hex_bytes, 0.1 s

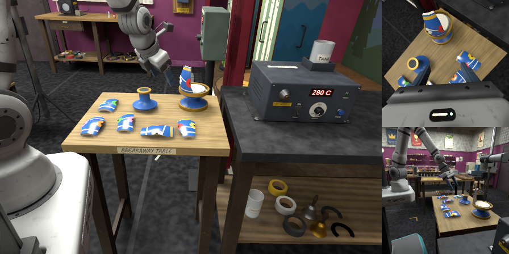R -85 277 779, 27 85 45, 72 13 -68, 76. Camera 465, 2 52 86, 100 -4 0

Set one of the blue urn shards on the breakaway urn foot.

79F85D86977B7BD8A44E2
